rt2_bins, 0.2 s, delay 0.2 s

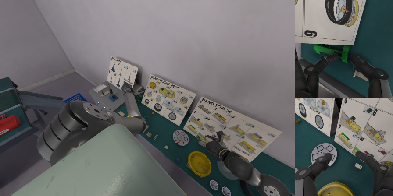R 535 -10 150, 50 59 -64, 75 -66 -1, 49, tips 0 -34 145, 23 103 129, 0 32 147, -23 100 131. L 525 604 33, 47 -6 -88, -86 -26 -45, 24, tips 0 22 145, 23 -97 134, 0 -19 147, -23 -98 133. Base. Head 46 46. Camera 111 58 764, 48 50 -72, 72 -70 0

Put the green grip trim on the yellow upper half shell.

0 128 128 128 128 128 128 156 128 128 128 128 128 128 128 128 128 128 128 128 132 130 129 120 145 128 161 128 128 128 128 128 128 128 128 128 128 128 128 128 128 128 128 128
